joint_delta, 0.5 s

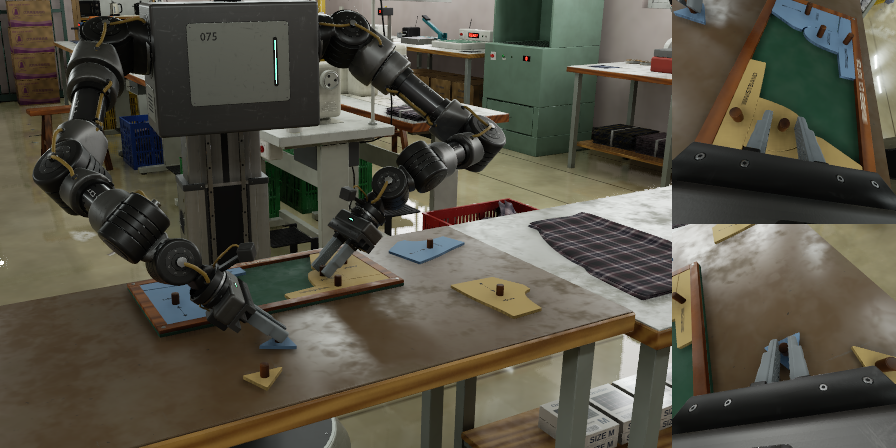R joints 56 19 -55 53 -64 7 -157, 632 -77 24, 9 75 -65, 99 -12 0, 13. L joints 37 44 -65 118 -45 -15 -128, 396 86 29, 11 -74 -67, -99 -16 1, 32. Torso joints 756. Camera 1723 -382 563, -89 33 -30, 35 94 -1

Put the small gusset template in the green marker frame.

R500516516551488480538487 L522508507533478496543500
